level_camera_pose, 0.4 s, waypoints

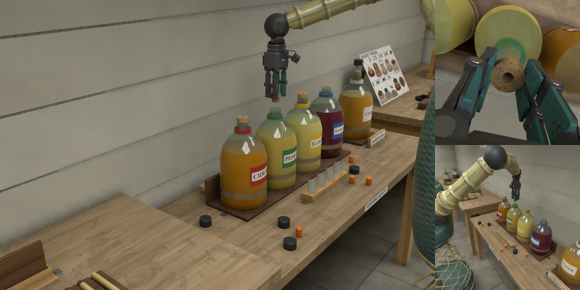R 197 398 1539, 0 100 0, -67 0 -75, 34. Base. Camera 770, -1 36 93, 100 3 0
R549600635500600500433500425034 B500500500

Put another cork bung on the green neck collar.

R549600634500600500433500425025
